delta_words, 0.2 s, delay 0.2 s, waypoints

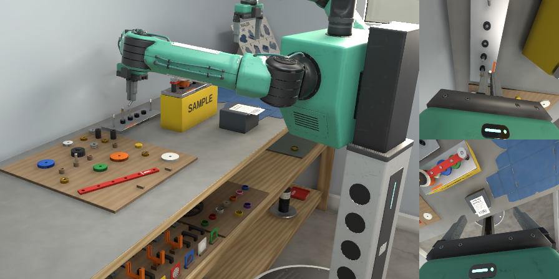R 149 311 1778, 0 100 0, 69 0 72, 110. L -273 525 1680, -5 100 -8, 85 0 -53, 7. Base. Camera 1496, 1 38 93, 100 -3 0

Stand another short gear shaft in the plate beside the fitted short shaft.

R right 0 tipaway 0 L away 35 tipaway 33 tipright 20 close 7 B501500500
